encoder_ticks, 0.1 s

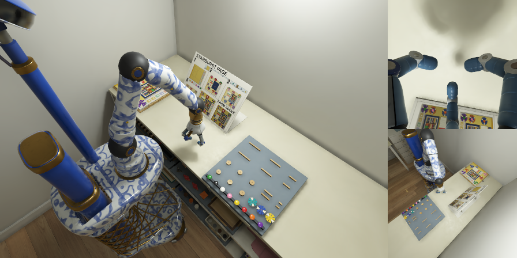R joints -5 18 -24 129 13 35 -105, 389 -91 62, 0 0 -100, 22 98 0, 42, tips 0 -32 134, 24 14 132, -24 14 132. Torso joints 488. Base. Camera -65 -560 983, 42 45 -79, 73 -69 0
1986,2250,1781,3521,2193,2445,854,42,0,-32,134,24,14,132,-24,14,132,488,0,0,2048

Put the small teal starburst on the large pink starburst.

2045,2279,1731,3492,2228,2452,775,40,0,-30,132,22,13,131,-22,12,130,489,0,0,2048
